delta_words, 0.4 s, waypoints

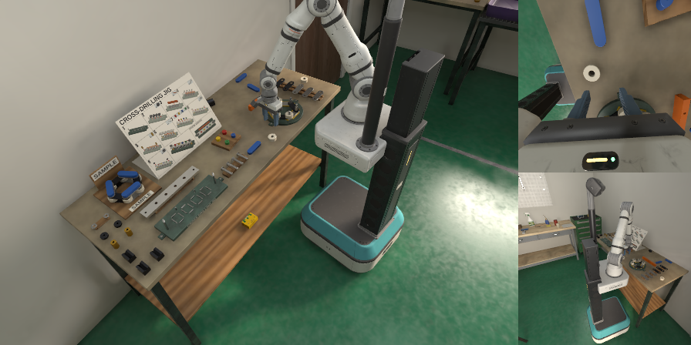R -32 1052 1251, -1 100 1, -73 -1 69, 54. Base. Camera 1136, -6 75 66, 100 8 0

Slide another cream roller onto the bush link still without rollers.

R left 1 down 20 near 38 tipaway 0 B500500500
